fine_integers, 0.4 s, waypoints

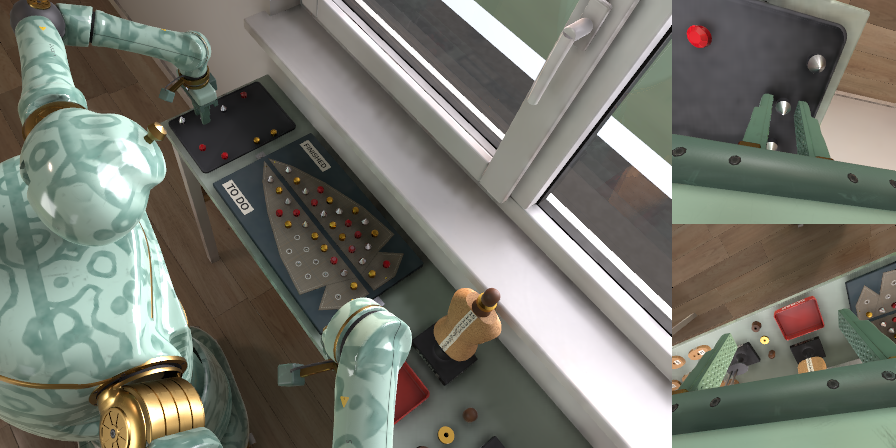R 342 -298 1094, 0 0 -100, 0 100 0, 110. L 360 507 802, -1 1 -100, -18 98 1, 25. Base. Camera 202 -416 1847, 27 42 -87, 90 -44 7
34208,-29751,109420,7,-31402,5,11000,35971,50717,80152,2821,-31162,-174,2476,0,0,0

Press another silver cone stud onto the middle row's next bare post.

34196,-29754,109421,5,-31406,3,11000,35974,50724,79945,2830,-31184,-165,2476,-1,-6,-5
